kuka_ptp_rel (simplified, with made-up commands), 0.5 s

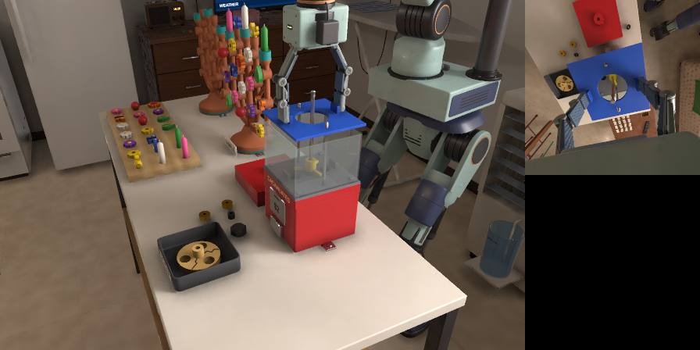R joints -10 29 13 83 -7 69 -57, 543 178 269, 0 0 -100, -99 16 0, 105. Torso joints 309. Base. Camera 1033 771 578, -46 -73 -51, -84 55 -3

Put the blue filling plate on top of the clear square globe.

PTP_REL {A1 -0.01, A2 0.61, A3 -0.08, A4 1.02, A5 -0.17, A6 -1.61, A7 0.12}
GRIP(93.6)
